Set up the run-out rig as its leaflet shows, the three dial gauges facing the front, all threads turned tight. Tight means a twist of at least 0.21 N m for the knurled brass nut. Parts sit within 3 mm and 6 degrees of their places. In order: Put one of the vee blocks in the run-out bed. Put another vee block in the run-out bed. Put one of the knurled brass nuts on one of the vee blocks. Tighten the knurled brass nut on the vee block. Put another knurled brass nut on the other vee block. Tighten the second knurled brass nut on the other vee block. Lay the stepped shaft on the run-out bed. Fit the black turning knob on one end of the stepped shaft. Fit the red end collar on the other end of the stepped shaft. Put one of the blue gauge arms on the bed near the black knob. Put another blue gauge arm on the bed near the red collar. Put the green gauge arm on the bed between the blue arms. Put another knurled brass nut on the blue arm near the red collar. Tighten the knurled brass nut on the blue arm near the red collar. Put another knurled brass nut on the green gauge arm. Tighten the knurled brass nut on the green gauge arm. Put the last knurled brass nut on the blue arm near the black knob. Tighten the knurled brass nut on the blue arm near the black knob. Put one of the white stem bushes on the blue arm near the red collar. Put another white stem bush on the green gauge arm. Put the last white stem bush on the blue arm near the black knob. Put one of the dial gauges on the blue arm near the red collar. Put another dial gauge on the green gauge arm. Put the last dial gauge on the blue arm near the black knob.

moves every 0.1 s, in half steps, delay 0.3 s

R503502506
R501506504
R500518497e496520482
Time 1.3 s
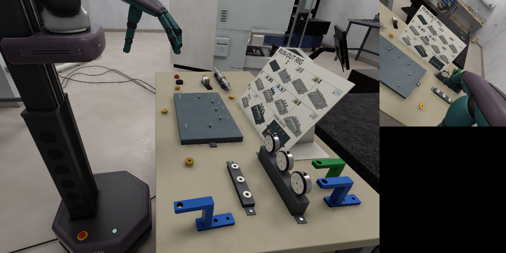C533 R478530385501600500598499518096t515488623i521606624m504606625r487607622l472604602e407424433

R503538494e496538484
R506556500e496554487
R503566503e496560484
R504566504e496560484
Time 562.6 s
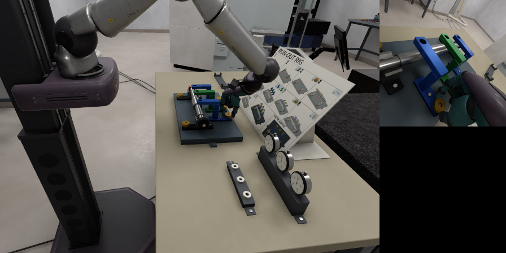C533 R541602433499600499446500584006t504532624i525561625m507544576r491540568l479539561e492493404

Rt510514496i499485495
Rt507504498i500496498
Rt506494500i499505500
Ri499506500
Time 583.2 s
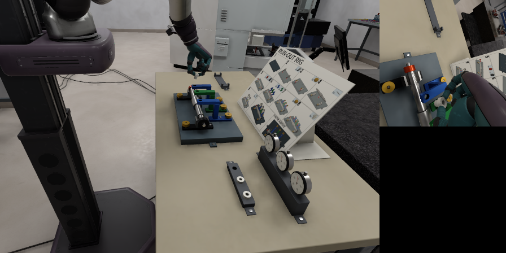C533 R509578463496593464577526558007t518531606i518562608m506544565r490541558l479538554e491481383

hold
hold
R497504503500498497500
R496508501499498496500
R494510503497496494500
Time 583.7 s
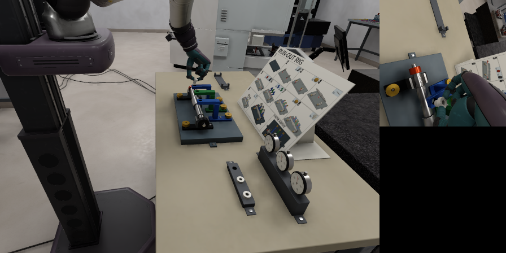C533 R509582464496593464577526558007t518531606i518562608m506544565r490541558l479538554e494485386

R494510503499498496500
R497508503
R499506501
R500504503
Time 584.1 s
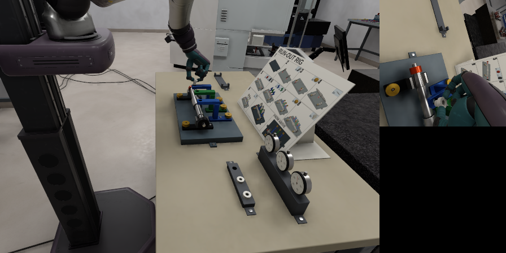C533 R509583464498593463577525559007t518531606i518562608m506544565r490541558l479538554e494486387

hold
R500502506
hold
R500502503503500494500
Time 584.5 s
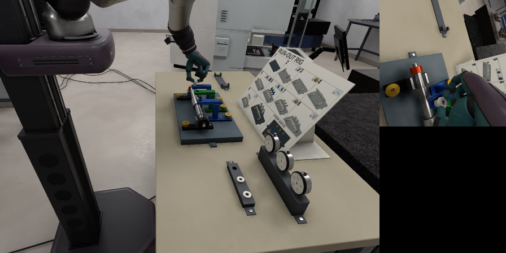C533 R509584464499593464577524560007t518531606i518562608m506544565r490541558l479538554e494487388

R496502499510500484500
R493502496518500476500e487526459
R490502496523500469500e486540452
R490502499523500472500e487538456
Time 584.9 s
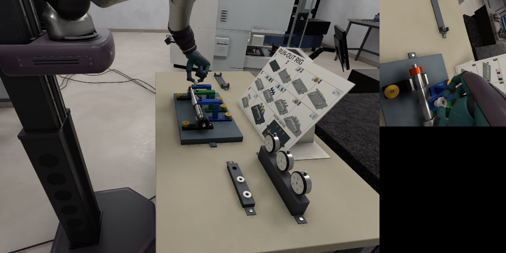C533 R509585465500593464577523560007t518531606i518562608m506544565r490541558l479538554e495487388

R492502500516500479500e490532467
R493504501509500489500
hold
R496504501
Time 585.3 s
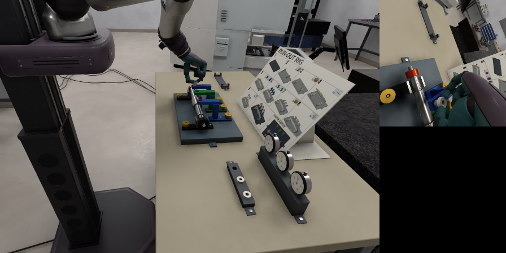C533 R509585464516596477579501561007t518531606i518562608m506544565r490541558l479538554e493493381

hold
hold
hold
hold
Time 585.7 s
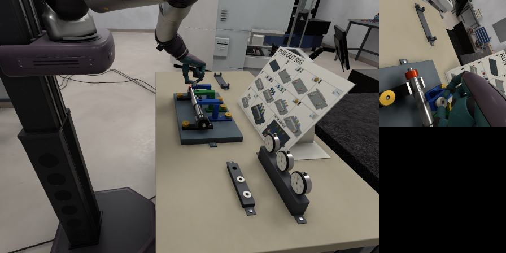C533 R508585464518596478579499561007t518531606i518562608m506544565r490541558l479538554e493495380

R497504500
R499508501
R499512501
R497512503
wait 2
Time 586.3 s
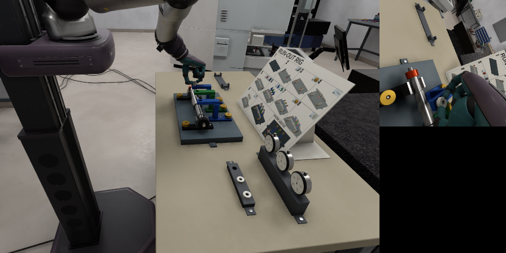C533 R509586464518596478579499561007t518531606i518562608m506544565r490541558l479538554e493495380

hold
Rt500503498i501496498
Rt500499500i500499500
Rt500498500i500502500
Rt500495500i500504500
Rt500496500
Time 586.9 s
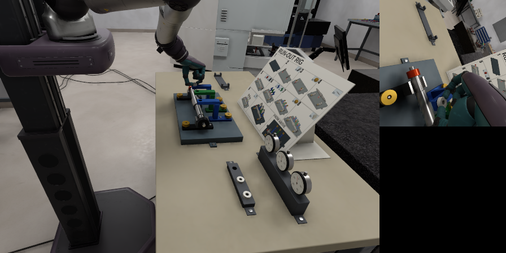C533 R509587464518596478579499561007t518531606i518562608m506544565r490541558l479538554e493496381

Ri500503500
Ri499503501
hold
R496490504
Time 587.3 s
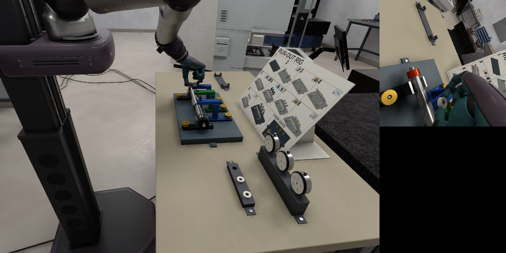C533 R508587464518596478579499561013t518526606i518566607m506544565r490541558l479538554e493496381

R493474507i499502501
R494456494500502500500m500500502r500500501l500500501e485464482
R503450463500506500500i500500499m500500505r500499504l500500502e465454450
R516456425500512500500t499500500i500499499m500500506l500501504e444452421
R526474395500514500500m500500506e427456403
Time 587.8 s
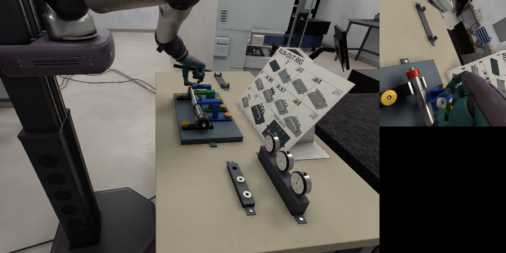C533 R508586465518596478579499561015t518526606i517568608m506544565r490541558l479538554e493495381

R532490379501516501500m500500505r500500502l500500503e414460396
R533500371501516501500r500500502l500500502e407466401
R535502370501516501500r500500502e404466412
R535500370500516500500r500500502l500500501e404468423
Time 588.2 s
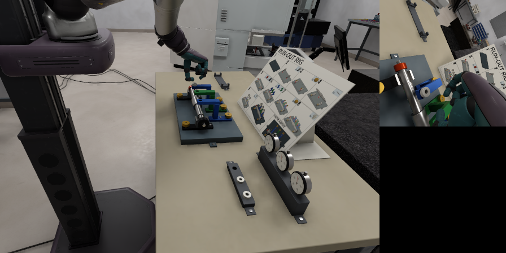C533 R511578452517596477583499556014t517526606i517568607m506543571r490540562l479539557e482485367

R536500369500516500500r500500502e407468435
R536500369500516500500e411468444
R533500369500516500500r500500502e418468457
R533500369500516500500e427470469
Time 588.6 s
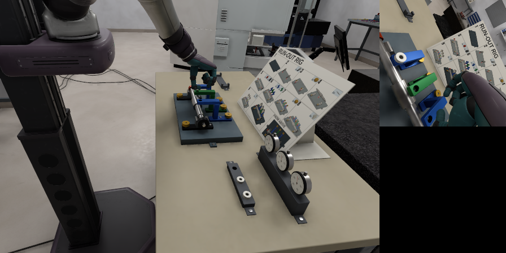C533 R517578430514596477588499548014t517526606i517568607m506543574r490540564l478539559e466480353

R535500370500516500500e435472477
R536500369500516500500e446474486
R536500369500516500500e458474491
R535498370500516500500e469474497
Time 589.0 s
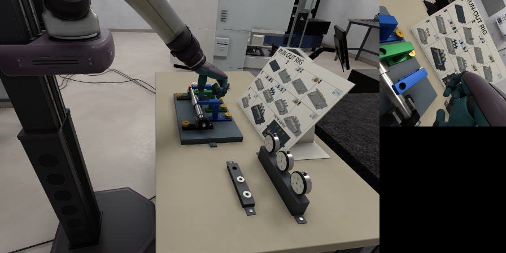C533 R524578407512596476592499540014t517526606i517568607m506543574r490540566l478539559e453474346

R535500370500516500500e480478503
R535504370500516500500e493482507
R532520376500516500500e506500503
R530544386500518500500e517530492
